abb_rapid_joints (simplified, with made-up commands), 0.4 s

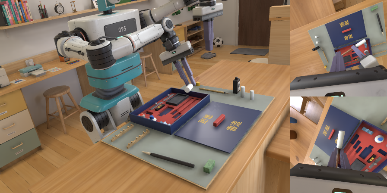R joints 88 15 -83 101 -110 88 152, 485 21 164, 34 11 -93, -86 -36 -36, 14. L joints 111 21 -91 71 106 -102 41, 524 118 295, 0 1 -100, -19 -98 -1, 0. Torso joints 355. Base. Camera 1000 -792 554, -64 66 -41, 75 65 -14
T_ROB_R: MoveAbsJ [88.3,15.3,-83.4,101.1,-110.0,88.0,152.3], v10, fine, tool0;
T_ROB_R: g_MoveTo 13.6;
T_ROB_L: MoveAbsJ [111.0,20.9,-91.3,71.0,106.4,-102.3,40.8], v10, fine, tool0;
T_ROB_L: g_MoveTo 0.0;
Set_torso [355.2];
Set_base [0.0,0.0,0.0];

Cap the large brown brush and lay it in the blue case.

T_ROB_R: MoveAbsJ [85.4,16.0,-79.2,95.0,-100.8,90.4,157.7], v80, fine, tool0;
T_ROB_R: g_MoveTo 0.0;
Set_base [0.0,-0.1,0.0];
